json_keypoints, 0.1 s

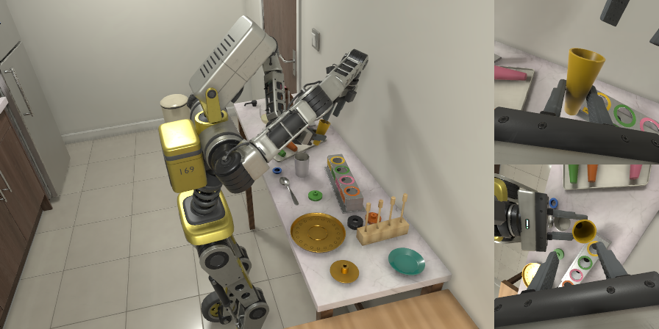R 478 59 246, -32 12 -94, 83 51 -22, 60. L 449 89 152, 87 19 -46, 18 -98 -7, 33. Base. Camera -114 -1050 923, 19 79 -58, 95 -29 -8
{"right": {"points": [516.3, 44.2, 359.2, 444.4, 38.2, 255.2, 511.2, 79.3, 237.7]}, "left": {"points": [344.7, 66.6, 207.2, 453.4, 63.2, 150.0, 444.1, 115.0, 153.5]}, "base": [0.0, 0.0, 0.000]}

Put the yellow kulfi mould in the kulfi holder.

{"right": {"points": [516.2, 44.1, 359.2, 444.4, 38.2, 255.2, 511.2, 79.3, 237.7]}, "left": {"points": [339.8, 59.7, 207.6, 449.7, 52.2, 154.0, 445.0, 101.0, 160.4]}}
